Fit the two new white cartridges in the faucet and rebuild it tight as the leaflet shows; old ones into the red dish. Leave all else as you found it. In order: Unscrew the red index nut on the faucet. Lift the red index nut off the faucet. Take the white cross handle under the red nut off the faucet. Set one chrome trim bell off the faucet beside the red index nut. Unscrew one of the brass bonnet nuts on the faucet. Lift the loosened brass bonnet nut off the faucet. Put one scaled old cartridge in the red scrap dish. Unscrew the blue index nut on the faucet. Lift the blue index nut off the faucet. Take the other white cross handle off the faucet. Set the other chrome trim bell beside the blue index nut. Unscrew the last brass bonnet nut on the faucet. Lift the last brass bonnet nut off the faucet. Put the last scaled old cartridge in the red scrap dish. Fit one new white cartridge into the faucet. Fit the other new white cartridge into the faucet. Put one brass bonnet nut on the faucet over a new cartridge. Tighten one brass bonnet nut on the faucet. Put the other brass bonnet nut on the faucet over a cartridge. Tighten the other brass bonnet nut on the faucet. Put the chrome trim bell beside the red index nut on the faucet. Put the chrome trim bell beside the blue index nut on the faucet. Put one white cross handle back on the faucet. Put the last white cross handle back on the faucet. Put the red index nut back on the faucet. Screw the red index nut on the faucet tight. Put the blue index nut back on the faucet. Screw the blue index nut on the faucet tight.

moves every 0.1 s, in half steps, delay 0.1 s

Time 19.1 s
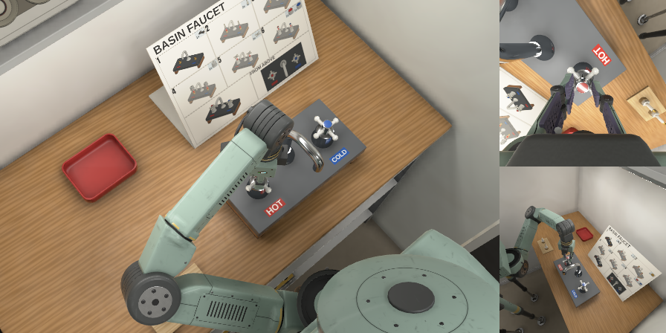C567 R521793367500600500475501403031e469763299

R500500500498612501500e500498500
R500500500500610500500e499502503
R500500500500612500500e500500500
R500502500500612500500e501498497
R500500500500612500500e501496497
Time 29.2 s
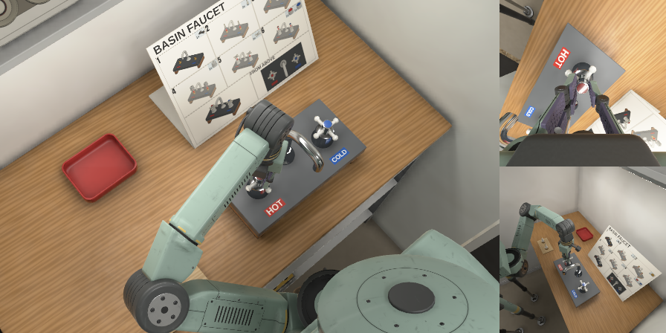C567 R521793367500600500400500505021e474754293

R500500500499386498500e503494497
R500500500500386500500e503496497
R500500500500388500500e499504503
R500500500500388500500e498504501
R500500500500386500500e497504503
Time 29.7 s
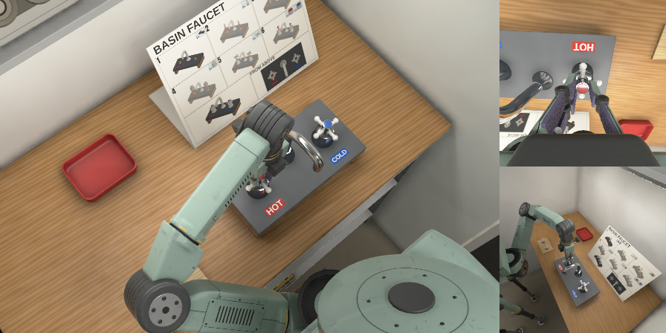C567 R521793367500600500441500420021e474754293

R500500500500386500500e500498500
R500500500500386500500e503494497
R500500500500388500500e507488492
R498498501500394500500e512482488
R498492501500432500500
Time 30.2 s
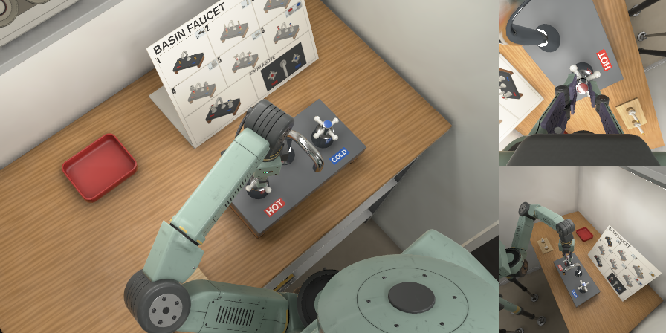C567 R521793367500600500536500407021e475752292

R500488500
R500490500
R500496500500500500500
hold
hold
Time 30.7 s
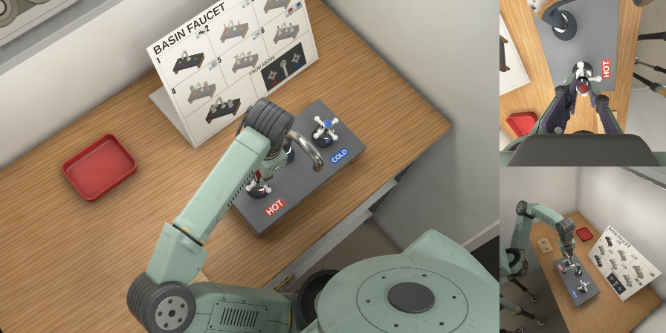C567 R521791367500600500555500416021e476750291

R503488497500516500500
R509478491500534500500
R531480477500560500500e482528524
R550494461500582500500e476542533
R557524456500598500500e468560541
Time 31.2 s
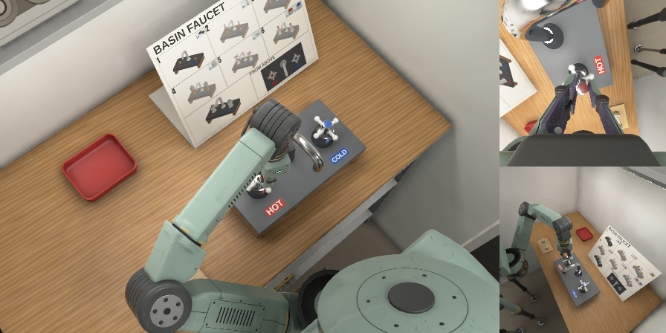C567 R527788362500600501518501402021e473755295

R548552460498600501500e470564540
R532574474497602499500e475560527
R517580485497600499500e484542508
R508564494499586498500e487534501
R503542497500570500500e494514492
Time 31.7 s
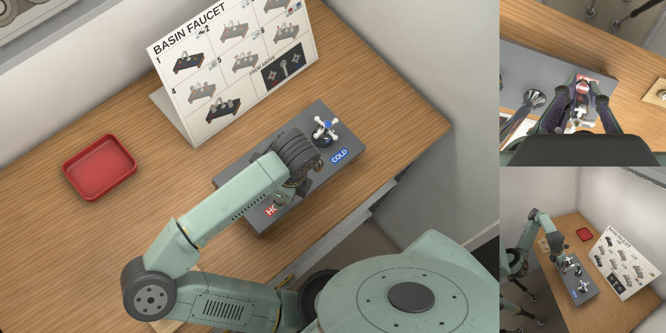C567 R534804356500600499438500422021e468767300

R500528500502544499500e498508490
R500522500500518500500
R500516500
R500506500500500500500
hold
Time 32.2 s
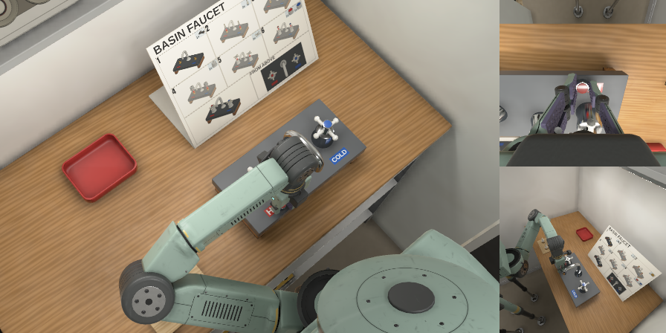C567 R534809356500600500424500436021e467769299

hold
R500500500500500500540
R500498500500500500540
R500498500500500500540
R500496500500500500540
R500496500500500500540
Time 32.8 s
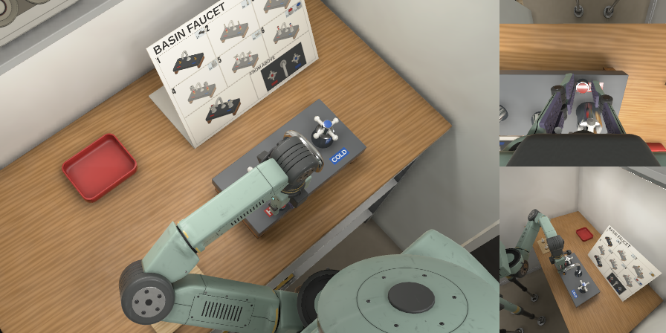C567 R534808356500600500424500436038e467769299

R498494501500500500540
R495480503500500500535
R487464510
R466446527
R447440542
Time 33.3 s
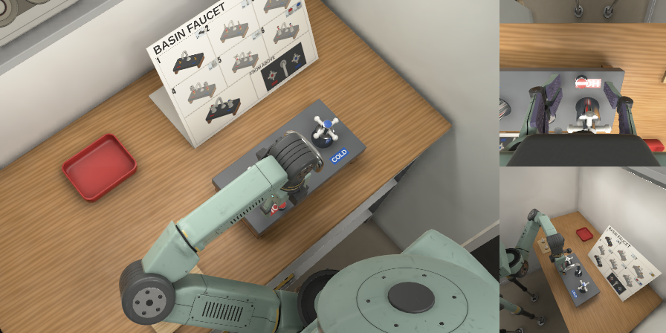C567 R532803358500600500424500436082e468767299

R442454546e510472493
R449476541e510472489
R467506524e505488491
R487528510
R499526503
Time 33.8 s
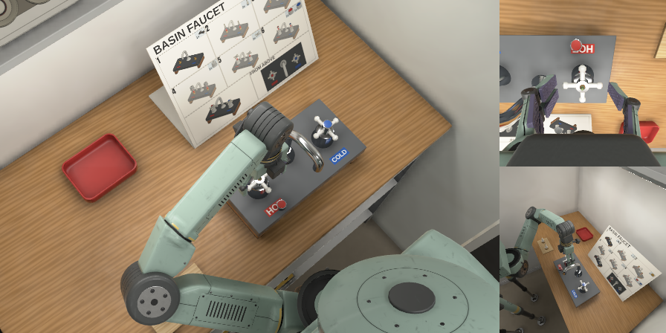C567 R521797367501600499424500435086e469764298

hold
hold
hold
R502500499500500500476
hold
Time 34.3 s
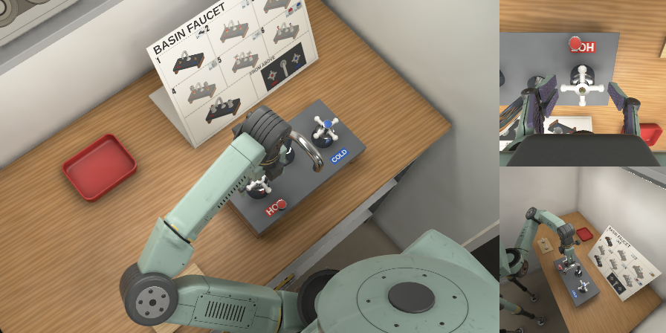C567 R521799367500600500424500435086e469764298

hold
hold
hold
hold
hold
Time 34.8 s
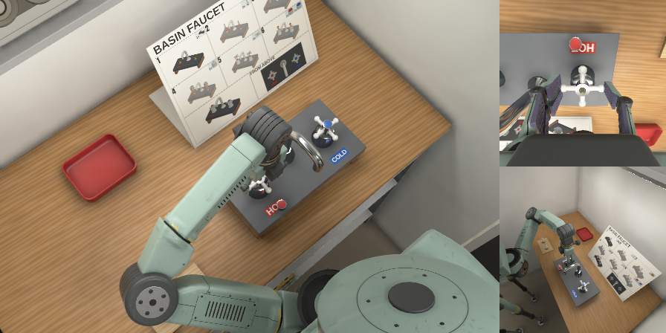C567 R521799367500600500424500435072e469764298

hold
R500498500
R500480500
R498458501
R492440502
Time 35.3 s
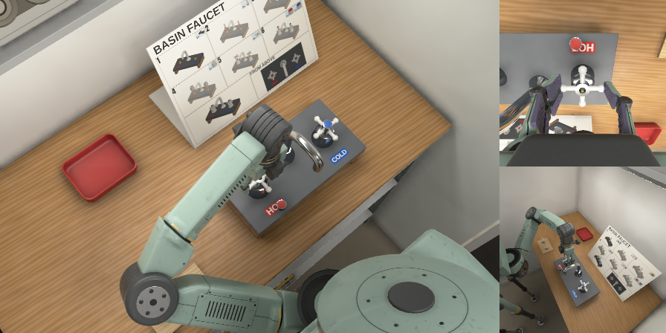C567 R521795367500600500424500436072e470762298

R482442504
R457478511
R433526518e493516479
R425562519e491520467
R435574517501500502500
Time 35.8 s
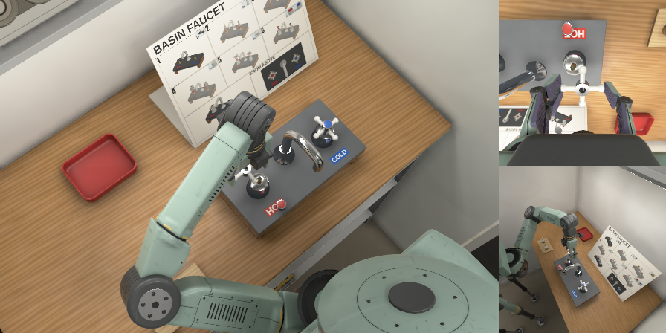C567 R509794370501600499424500435072e470762295

R455574512
R473570508
R490552502
R497534499
R499516498
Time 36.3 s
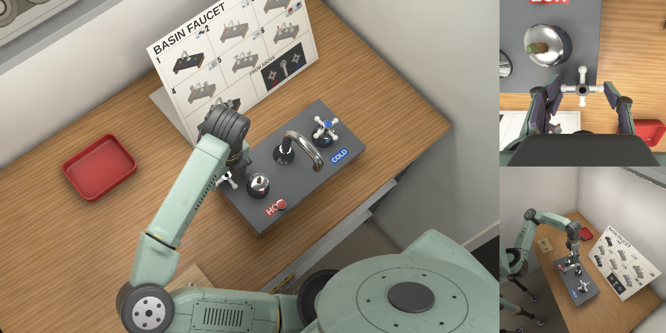C567 R503809372500600500423500436072e467770292

hold
hold
R501500502500500500510
hold
hold
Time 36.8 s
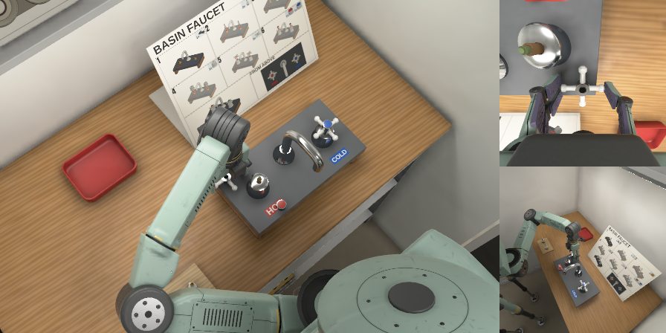C567 R503810372500600500423500436078e467770292

hold
R500490500
R500472500
R509450496
R525434493
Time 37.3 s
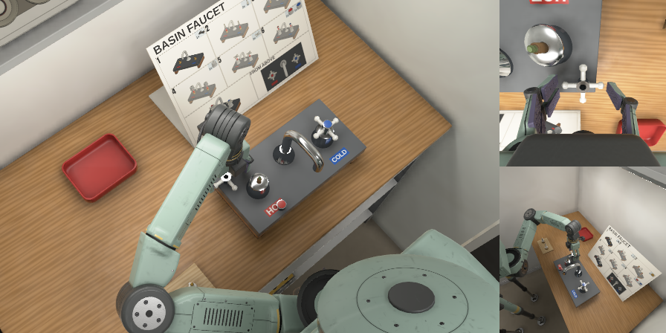C567 R503804372500600500424500436082e468767292

R550442488
R573474482
R579506479
R562528482
R539538489
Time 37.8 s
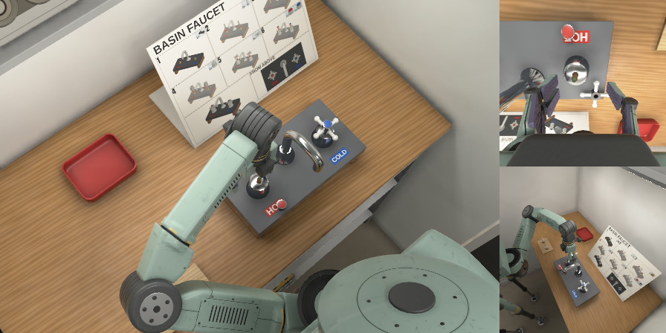C567 R519799367499600500423499436082e470760294

R518540496
R504530500
hold
hold
hold
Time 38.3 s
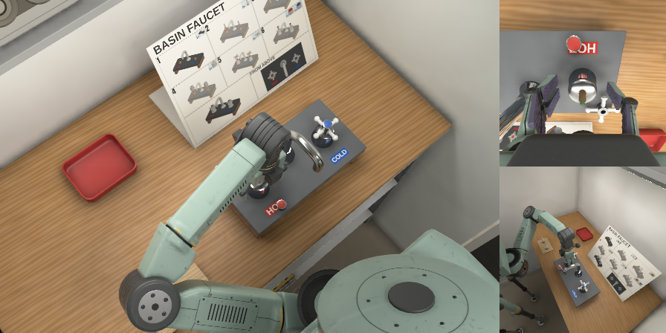C567 R521805367500600500424500436082e470762295

R500500500500500500460
R500500500500500500460
R500500500500500500460
R500500500500500500460
R500500500500500500465
hold
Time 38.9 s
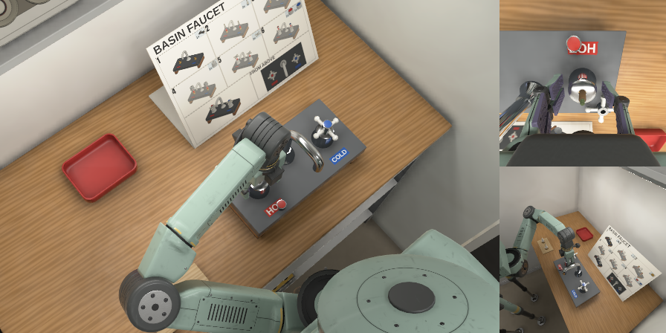C567 R521805367500600500424500436057e470762295

hold
hold
hold
hold
R500488500
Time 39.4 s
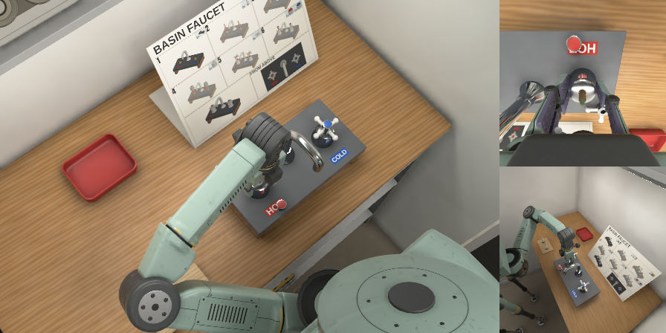C567 R521805367500600500423500436045e470762295

R500466500e503492503
R500444500e509482505
R500430500e511476506
R500424500
R501422497
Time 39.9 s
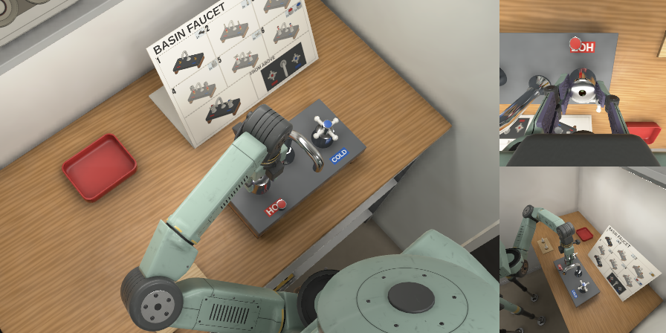C567 R521793367500600500424500436045e472757295

R503440477
R505474443
R505518421
R506558418
R506580438
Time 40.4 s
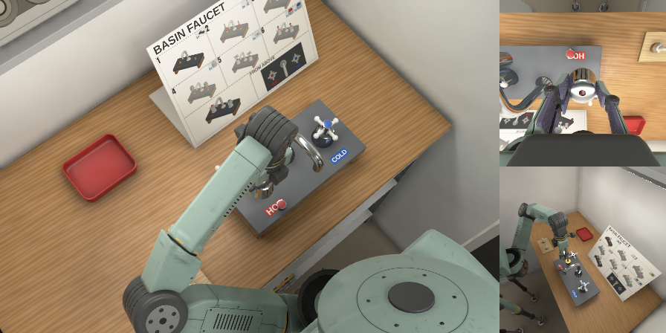C567 R522787355500600501424500436045e472758284

R503588459
R502574479
R501552493e489532494
R502530499
hold
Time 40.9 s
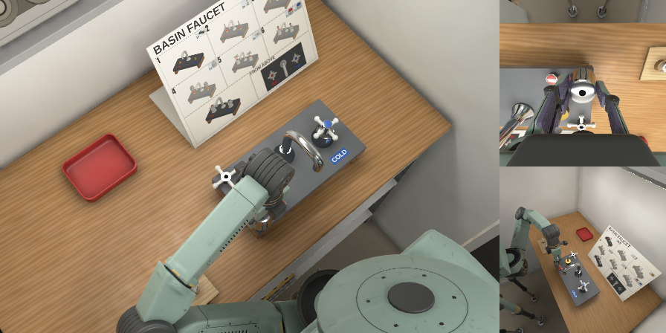C567 R522804348500600500424500436045e469768279

hold
hold
R500502500500500500510
hold
hold
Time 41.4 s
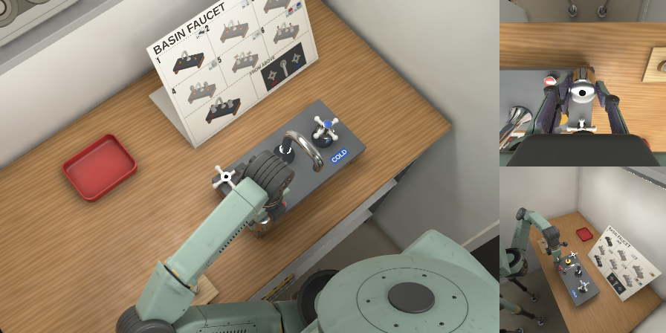C567 R522805348500600500423500436046e469768279

hold
hold
hold
R500488500
R500466500
R499454503500516500500
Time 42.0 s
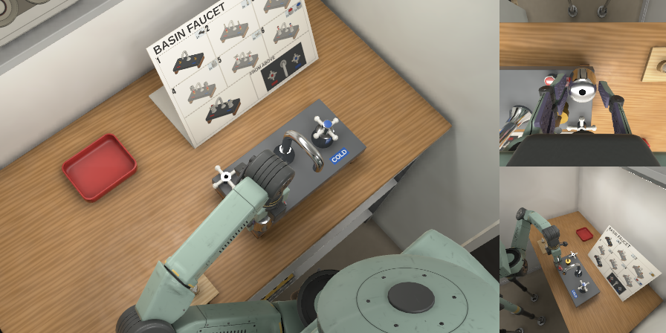C567 R522803348500600500424500436055e469767279

R499456507500544500500e505480511
R499468516500574500500e501486522
R499474527500596500500e498490534
R497482537500606500500e494498545
R496486539500610500500e498494543
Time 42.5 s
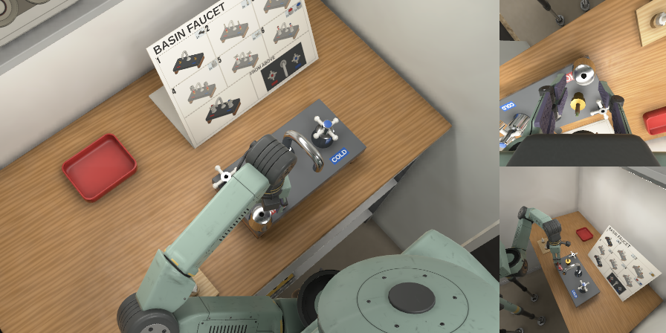C567 R522794353500600500400500496055e469764286

R496490539500608500500e502486534
R497492541500610500500e503488536
R498496543502612499500e499500540
R497504541502610499500e498506538
R496514535503610501500e499504527
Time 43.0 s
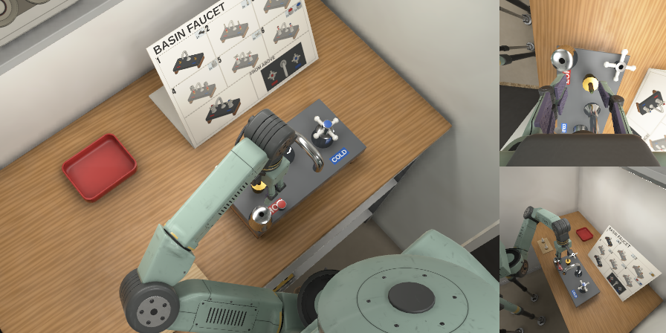C567 R521793363501600499440501580055e469763296

R497524523501610502500e498508519
R500528513501606502500e492516512
R499526507500590500500e493516503
R499528503502564499500e497508493
R500534500500530500500e495510489
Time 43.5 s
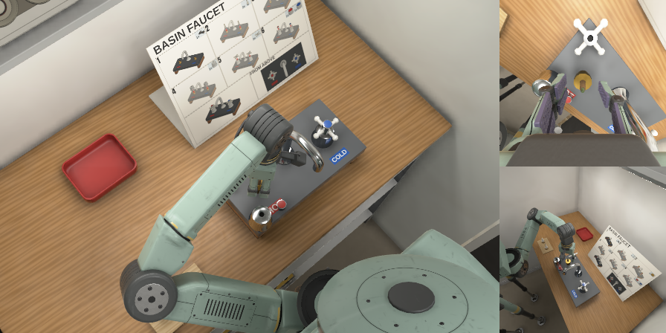C567 R521799367500600500519500598055e468766299

R500532500500510500500e495510494
R500518500
hold
hold
hold
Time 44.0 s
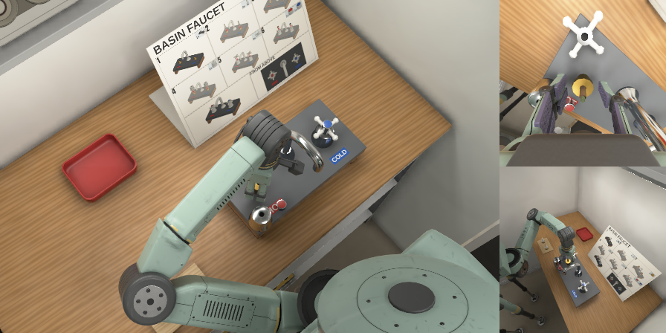C567 R521804367500600500523500597055e468767298

R500500500500498500469
R500500500500496500500
R500500500500484500500
R500500500500466500500
R500498500500436500500
R500498500500412500500
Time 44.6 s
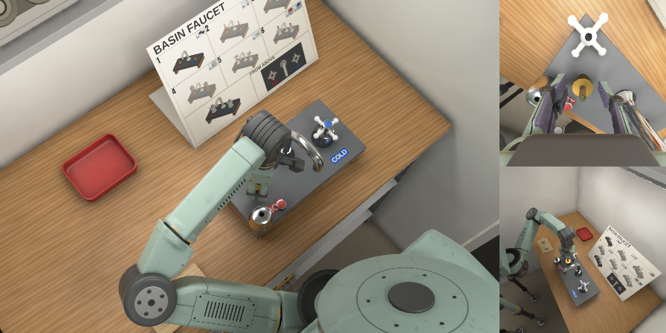C567 R521804367500600500506500600048e469763296

R500500500500396500500e516464477
R500500500500392500500e505490491
R500500500500394500500e501498497
R500500500500394500500e499500498
R500500500500394500500e496506502
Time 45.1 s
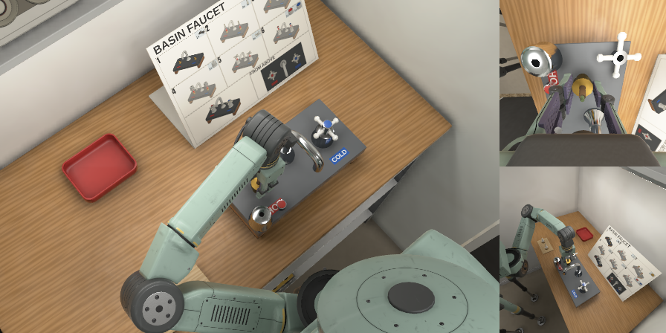C567 R521803367500600500426500567034e471758293

R500500500500392500500e501498497
R500500500500392500500e505494496
R500500500500392500500e501498497
R500500500500392500500e497506503
R500500500500394500500e498502501
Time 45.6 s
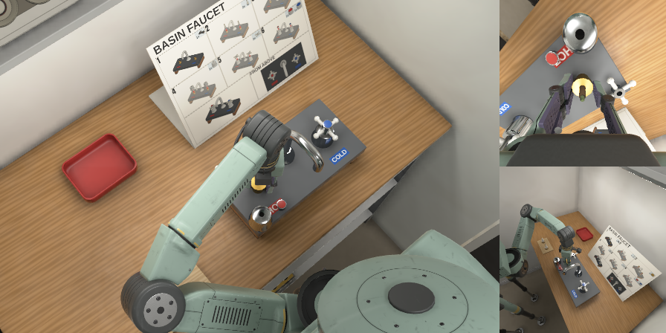C567 R521803367500600500402500478034e471758293

R500500500500394500500e500500500
R500500500500394500500e499504503
R500500500500394500500e497506503
R500500500500392500500e504494498
R500500500500394500500e504494498
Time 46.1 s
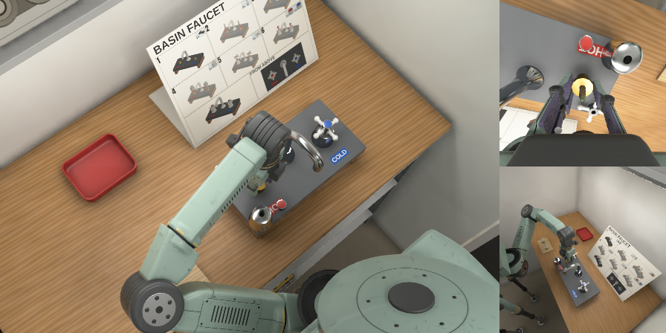C567 R521803367500600500452500412034e471759293

R500500500500392500500e500500500
R498500501500394500500e505492496
R498500501500400500500
R498500501500434500500
R498500501500472500500
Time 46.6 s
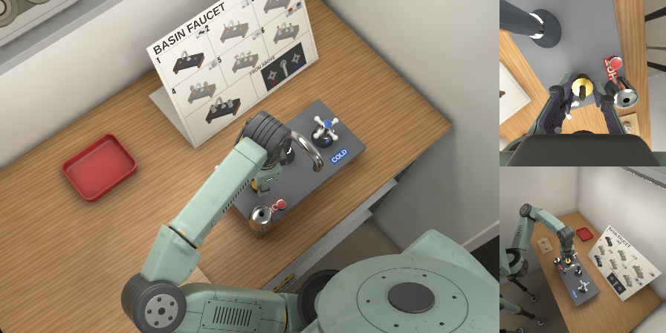C567 R521803367500600500546500411034e474754290

hold
hold
R498500501500502500510
R498500501500504500500
R498500501500516500500
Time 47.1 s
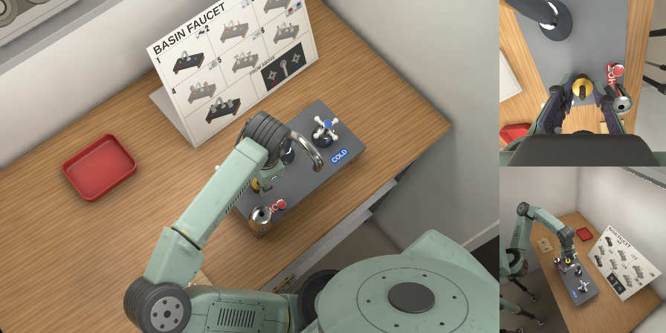C567 R521803367500600500551500414036e474753290

R500500500500534500500e486524513
R502500499500566500500
R502500499500594500500
R500502500500610500500e470568540
R500502500500612500500e480552533
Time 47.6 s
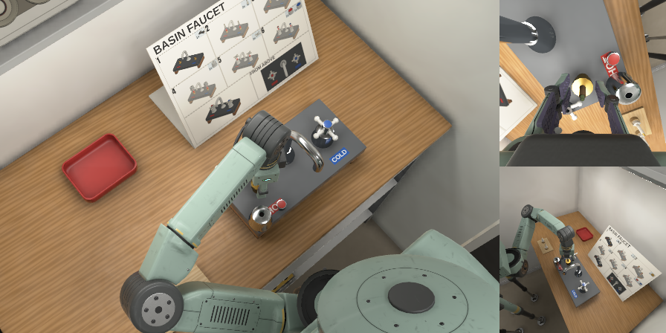C567 R521803367500600500501500400044e469764296

R500502500501614502500e491526519
R500498500501612502500e500502504
R500498500500612500500e503494501
R500500500500610500500e504494498
R500502500500612500500e500500500
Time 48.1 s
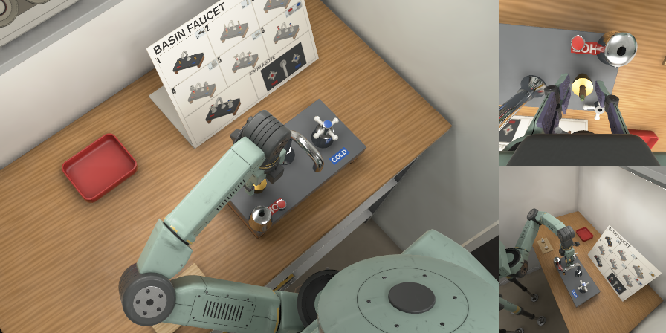C567 R521803367500600500417500445044e468767298

R500500500500614500500e501500502
R500500500500614500500e502496499
R500500500500614500500e504492498
R500500500500614500500e500498500
R500500500500612500500e498502501
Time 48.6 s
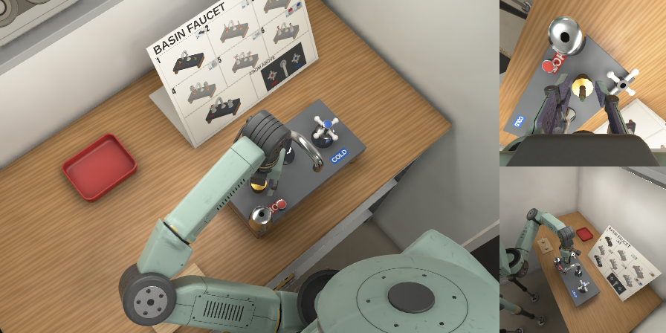C567 R521803367500600500408500540044e468767298

R500500500500612500500e501498497
R500500500500612500500e502494495
R500500500500612500500e497506503
R500500500500612500500e497506503
R500500500500612500500e498504501
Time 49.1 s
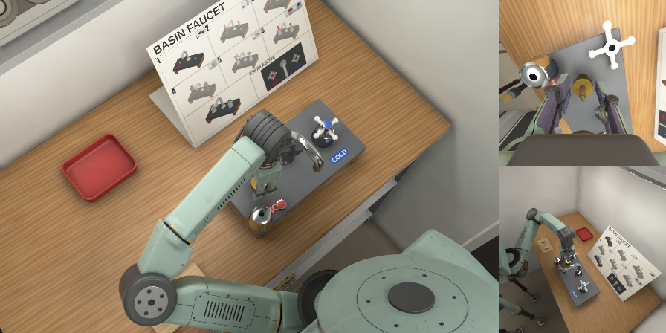C567 R521803367500600500483500599044e468767298

R500500500500612500500e500502500
R500500500500612500500e498504501
R500500500500614500500e501496497
R500500500500612500500e502492495
R500500500500612500500e501498497
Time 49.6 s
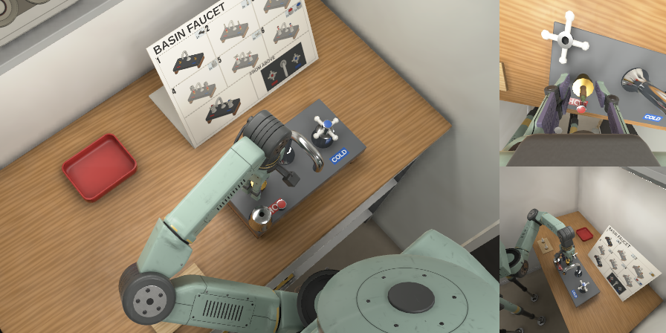C567 R521803367500600500574500568044e468767298

R500500500500610500500e499504503
R500500500500612500500e497506503
R500500500500612500500e495514509
R500500500500606500500
R500500500500568500500
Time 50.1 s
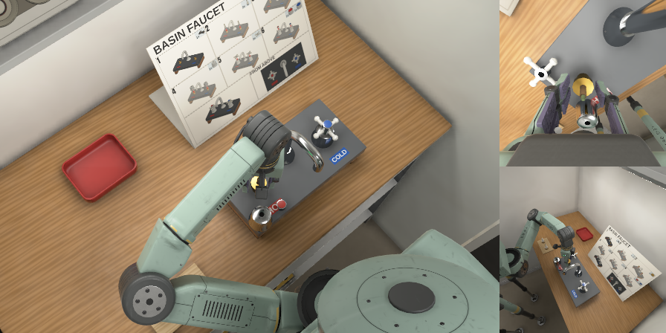C567 R521803367500600500597500476044e467771300

R501500502500528500500
hold
R500500500
R500500500500498500480
hold
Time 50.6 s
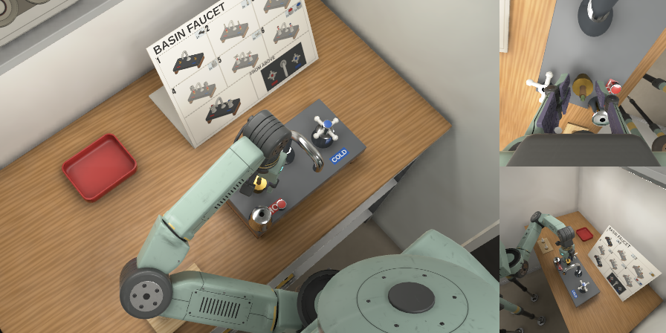C567 R521803367500600500590500456044e466773302

R500500500500496500500
R500500500500484500500e504484489
R498500501500466500500
R499500498500434500500
R499500498500406500500
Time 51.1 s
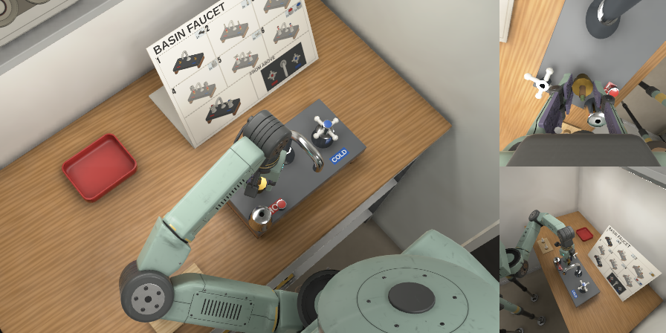C567 R521803367500600500598500480034e467768299

R499500498498392501500e526432461
R500500500498386501500e522446472
R499500498500388500500e513472485
R499500498500388500500e504492494
R499500498500390500500e501498497
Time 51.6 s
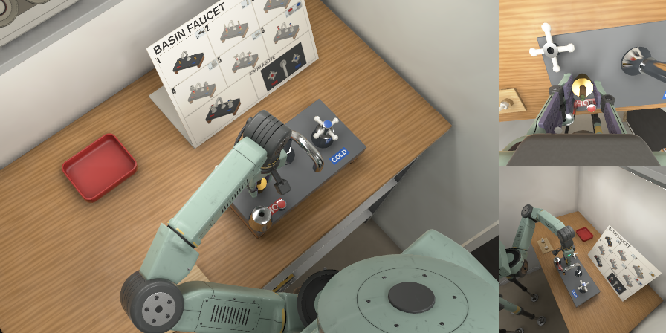C567 R521803367500600500571500570034e471758293

R499500498499388498500e501502502
R500500500499388498500e500500500
R500500500500388500500e502496499
R500500500500390500500e498502501
R500500500500386500500e498504501
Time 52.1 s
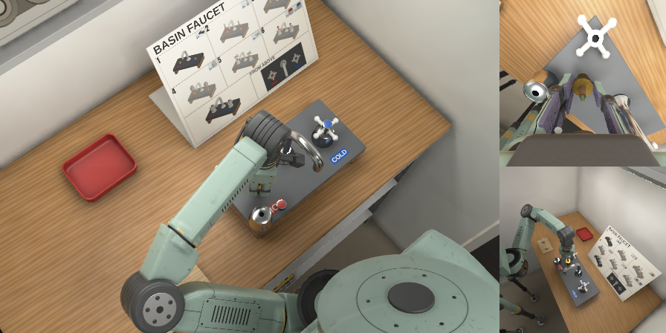C567 R521803367500600500480500598034e471758293

R500500500500388500500e500500500
R500500500500388500500e501496497
R500500500500388500500e500500500
R500500500500386500500e498502501
R500500500500386500500e500500500
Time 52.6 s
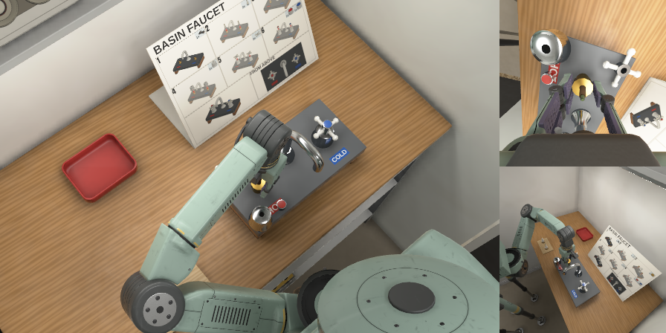C567 R521803367500600500407500537034e472758293

R500500500500388500500e503494497
R500500500500388500500e500500500
R500500500500388500500e498504501
R500500500500390500500e499500498
R500500500500388500500e503496497
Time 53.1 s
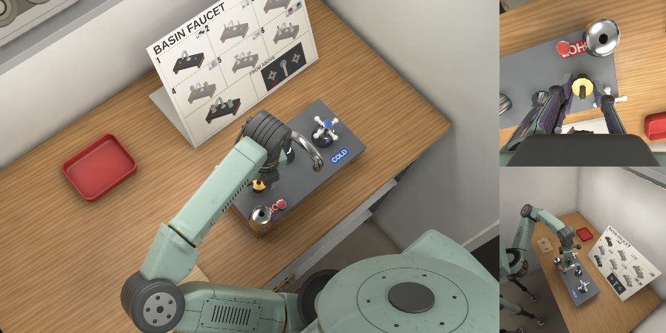C567 R521803367500600500418500443034e472758293

R500500500500388500500e499500498
R498500501500388500500e495510504
R498500501500388500500e495508504
R498500501500388500500e502494495
R498500501500386500500e508482490
